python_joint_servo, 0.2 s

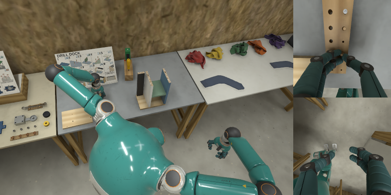R joints 120 87 -117 122 -74 68 -41, 369 -302 194, 0 1 -100, 0 -100 -1, 36, tips 0 -27 145, 12 26 147, -12 26 146. L joints 82 124 -120 120 -88 46 -25, 178 544 49, 0 -1 -100, 86 -51 0, 0, tips 0 8 146, 12 -10 147, -12 -4 146. Torso joints 486. Base. Camera -230 -227 1235, 46 36 -81, 69 -73 7
right.servo_j([2.094, 1.513, -2.045, 2.126, -1.297, 1.181, -0.712])
right.gripper.move(0.036)
right.move_thumb(0.000, -0.027, 0.145)
right.move_index(0.012, 0.026, 0.147)
right.move_middle(-0.012, 0.026, 0.146)
left.servo_j([1.427, 2.167, -2.102, 2.091, -1.543, 0.796, -0.436])
left.gripper.move(0.000)
left.move_thumb(0.000, 0.008, 0.146)
left.move_index(0.012, -0.010, 0.147)
left.move_middle(-0.012, -0.004, 0.146)
torso.move(0.486)
base.move(0.000, 0.000, 0.000)

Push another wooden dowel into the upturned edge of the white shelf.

right.move_middle(-0.012, 0.026, 0.147)
left.move_thumb(0.000, 0.003, 0.144)
left.move_index(0.012, -0.004, 0.145)
